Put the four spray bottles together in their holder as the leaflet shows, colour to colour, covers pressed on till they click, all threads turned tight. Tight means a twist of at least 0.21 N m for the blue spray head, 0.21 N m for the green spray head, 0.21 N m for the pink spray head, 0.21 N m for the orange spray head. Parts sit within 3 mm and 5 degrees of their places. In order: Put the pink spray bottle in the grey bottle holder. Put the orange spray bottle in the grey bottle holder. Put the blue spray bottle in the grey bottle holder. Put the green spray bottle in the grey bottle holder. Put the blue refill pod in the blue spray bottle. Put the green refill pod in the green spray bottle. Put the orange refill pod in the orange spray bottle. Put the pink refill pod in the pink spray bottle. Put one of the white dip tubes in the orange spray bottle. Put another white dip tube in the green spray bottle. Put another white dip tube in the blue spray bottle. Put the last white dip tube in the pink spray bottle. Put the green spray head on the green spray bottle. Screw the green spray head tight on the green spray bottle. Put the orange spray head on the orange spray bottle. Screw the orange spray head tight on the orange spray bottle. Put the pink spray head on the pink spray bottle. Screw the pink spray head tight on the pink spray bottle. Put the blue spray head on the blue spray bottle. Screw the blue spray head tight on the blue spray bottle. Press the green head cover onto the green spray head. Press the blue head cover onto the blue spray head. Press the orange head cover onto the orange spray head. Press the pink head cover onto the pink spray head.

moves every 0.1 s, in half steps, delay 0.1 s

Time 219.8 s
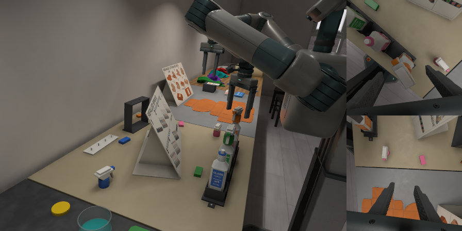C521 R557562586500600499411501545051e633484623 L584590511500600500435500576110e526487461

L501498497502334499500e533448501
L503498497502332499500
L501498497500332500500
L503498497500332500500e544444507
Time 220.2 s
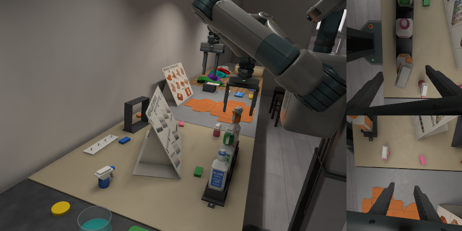C521 R557562586500600499411501545051e633484623 L584590511500600500400500498110e532478461

L501498497500332500500
L501498497500332500500
L501498497500334500500e564436512
L501498497500334500500
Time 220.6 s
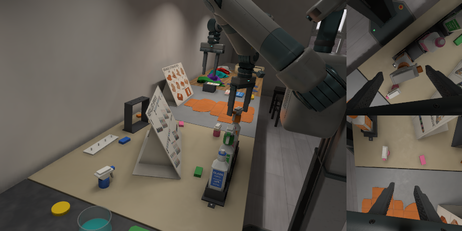C521 R557562586500600499411501545051e633484623 L584590511500600500438500421110e540469462

L501498497500332500500
L501498497500332500500
L501498497500334500475
L501500497500352500500e598444526
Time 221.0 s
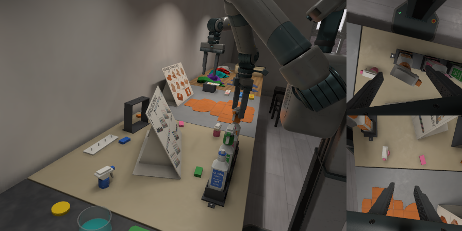C521 R557562586500600499411501545051e633484623 L584590511501600500522500402110e553458465

L501500497500378500460e607446531
L501498497500418500460
L499498498501454502460
L499498498500480500460
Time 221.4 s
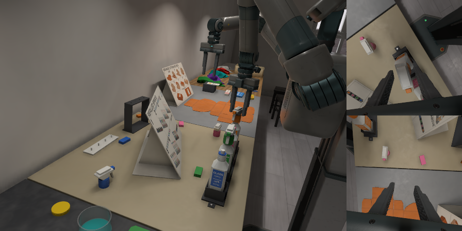C521 R557562586500600499411501545051e633484623 L584590511500600500575500434031e567451468

L498498496500494500471
hold
hold
hold
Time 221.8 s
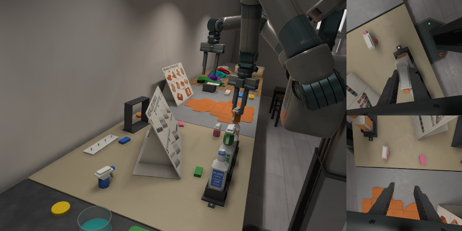C521 R556562586500600499411501545051e632484623 L584590511501600500578499438027e567450468

hold
hold
hold
L503500497
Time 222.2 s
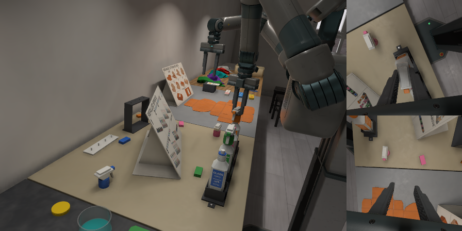C521 R557562586500600499411501545051e633484623 L584590511500600500578500438027e567450468

hold
hold
hold
L503498497500528500500
L501500497500560500500
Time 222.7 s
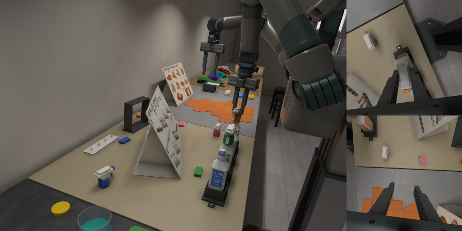C521 R557562586500600499411501545051e633484623 L584590511500600500577500436027e568450469

L501500497500600500500
L501500497500628500500
L501500497500646500500
L501500497500656500500
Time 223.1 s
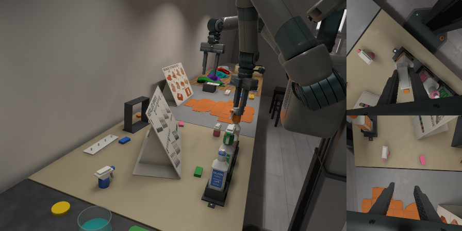C521 R557562586500600499411501545051e633484623 L584590511500600500528500404027e557455466

L501500497500660500500
L501500497500660500500
L501500497500660500500
L499500498500660500500
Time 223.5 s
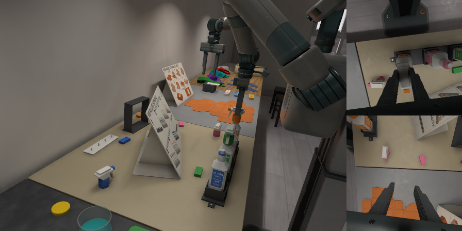C521 R557562586500600499411501545051e633484623 L584590511500600500447499415027e543466463

L499500498502662499500e435568486
L501500497502662499500
L501500497502662499500
L501500497502660499500
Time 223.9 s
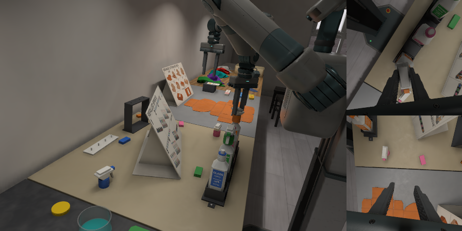C521 R557562586500600499411501545051e633484623 L584590511500600500401500484027e534475462

L501500497500662500500e456560493
L501500497500660500500
L501500497500662500500e465552495
L501500497500662500500
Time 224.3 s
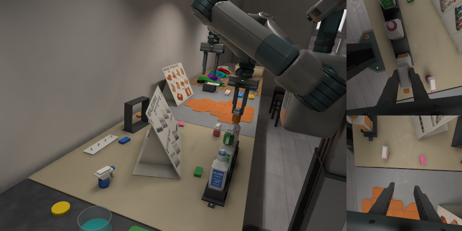C521 R557562586500600499411501545051e633484623 L584590511500600500423500564027e528484461

L501500497500662500500e470552496
L501500497500662500500
L501500497500662500500e474548496
L503500497500662500500
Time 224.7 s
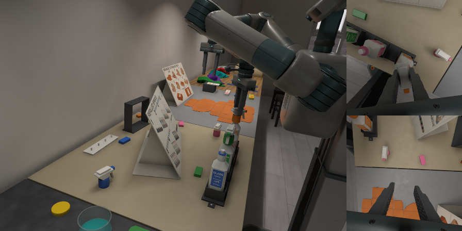C521 R557562586500600499411501545051e633484623 L584591511500600500498500600027e524492460

L503500497500662500500e480544498
L503500497500662500500
L501500497500660500500e482544499
L501500497500660500500
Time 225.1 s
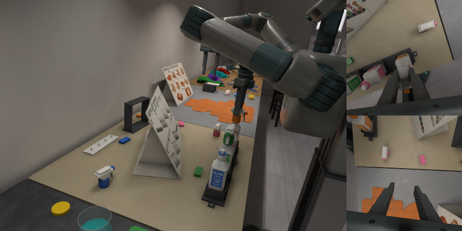C521 R557562586500600499411501545051e633484623 L584591511500600500574500567027e521498460

L501500497500662500500
L501500497500658500500e487540499
L501500497500640500500
L501500497500616500500
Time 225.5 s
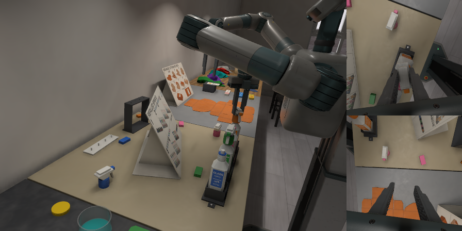C521 R557562586500600499411501545051e633484623 L584591511500600500600500491027e519504460

L501500497500576500500
L501500497500544500500
hold
hold
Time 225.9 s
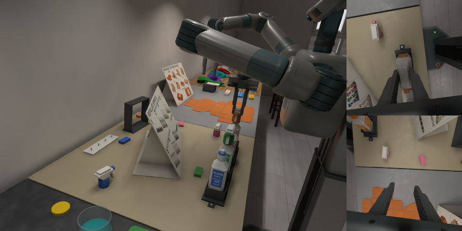C521 R557562586500600499411501545051e633484623 L584591511501600500592500460027e518507460

hold
hold
L501498497500496500500
L501498497500490500500
L501498497500488500500
